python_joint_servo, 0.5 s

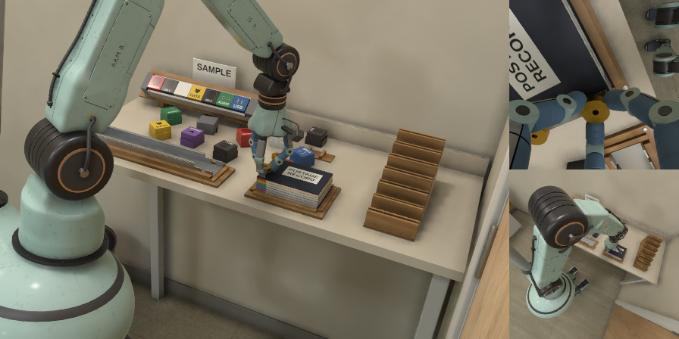R joints 9 11 114 3 43 -153, 400 -65 73, 1 0 -100, -79 61 0, 19, tips 0 -16 146, 16 10 147, -15 10 146. Torso joints 190. Base. Camera -449 -803 698, 64 59 -49, 70 -71 7
arm.servo_j([0.159, 0.200, 1.995, 0.046, 0.759, -2.675])
arm.gripper.move(0.019)
arm.move_thumb(0.000, -0.016, 0.146)
arm.move_index(0.016, 0.010, 0.147)
arm.move_middle(-0.015, 0.010, 0.146)
torso.move(0.190)
base.move(0.000, 0.000, 0.000)

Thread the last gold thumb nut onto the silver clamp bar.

arm.servo_j([0.157, 0.193, 2.009, 0.039, 0.751, -1.483])
arm.gripper.move(0.005)
arm.move_thumb(-0.001, -0.006, 0.142)
arm.move_index(-0.001, 0.004, 0.138)
arm.move_middle(0.000, 0.000, 0.138)
